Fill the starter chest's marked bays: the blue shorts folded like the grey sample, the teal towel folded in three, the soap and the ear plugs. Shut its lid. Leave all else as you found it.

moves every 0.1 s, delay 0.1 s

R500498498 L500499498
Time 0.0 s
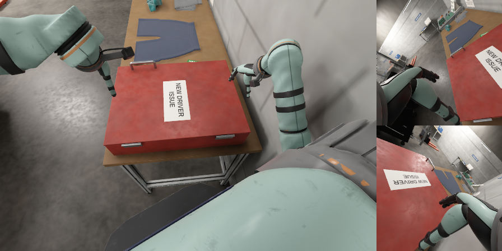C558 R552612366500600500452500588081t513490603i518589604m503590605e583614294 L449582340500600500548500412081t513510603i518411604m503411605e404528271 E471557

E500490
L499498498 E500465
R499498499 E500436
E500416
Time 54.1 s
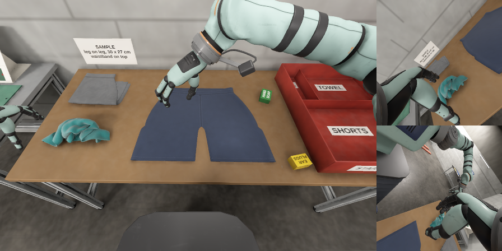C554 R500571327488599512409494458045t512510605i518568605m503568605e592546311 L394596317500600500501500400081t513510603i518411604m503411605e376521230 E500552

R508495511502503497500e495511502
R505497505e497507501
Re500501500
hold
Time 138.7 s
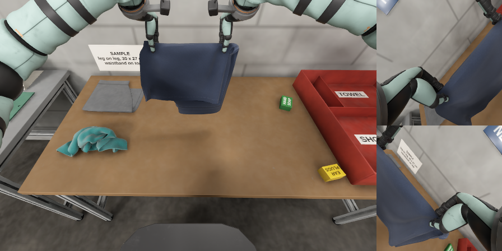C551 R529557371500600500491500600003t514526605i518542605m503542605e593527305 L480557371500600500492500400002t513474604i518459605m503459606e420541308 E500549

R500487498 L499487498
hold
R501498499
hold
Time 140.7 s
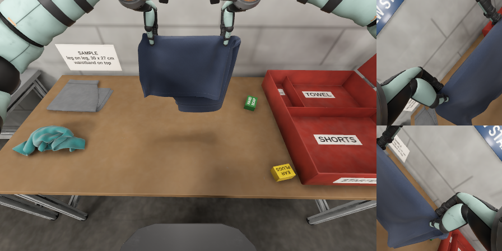C551 R530553371500600500491500600003t514526605i518542605m503542605e593524305 L480553371500600500492500400002t513474604i518459605m503459606e421538309 E500549

B499432500
B499429500
R501498498 B499429500
B499428500
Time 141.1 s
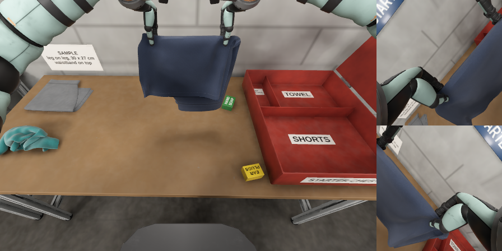C551 R529553371500600500491500600003t514526605i518542605m503542605e592524305 L480553371500600500492500400002t513474604i518459605m503459606e421538308 E500549

B499428500
B500428500
B500429500
B499431500
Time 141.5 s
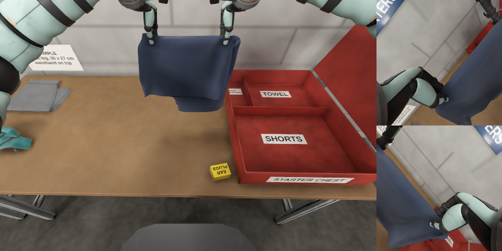C551 R529553372500600500491500600003t514526605i518542605m503542605e592524305 L479553371500600500492500400002t513474604i518459605m503459606e421538309 E500549

B499433500
B500435500
B500438500
B499441500
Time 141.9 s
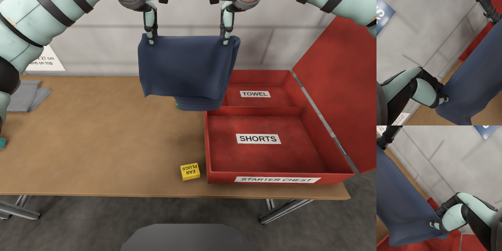C551 R529553371500600500491500600003t514526605i518542605m503542605e591524305 L479553371500600500492500400002t513474604i518459605m503459606e420538309 E500549

B499445500
B500450500
B500454500
B499459500
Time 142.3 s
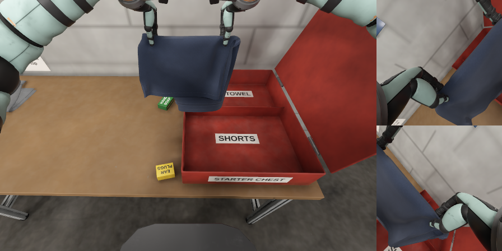C551 R529553371500600500491500600003t514526605i518542605m503542605e588525305 L479553371500600500492500400002t513474604i518459605m503459606e417538309 E500549

B500465500
B500470500
B500475500
B500481500
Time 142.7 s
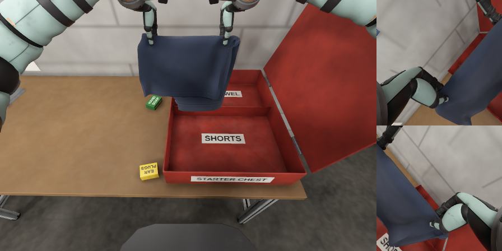C551 R529553371500600500491500600003t514526605i518542605m503542605e591524305 L479553371500600500492500400002t513474604i518459605m503459606e420538308 E500549

B500487500
B500493500
hold
hold
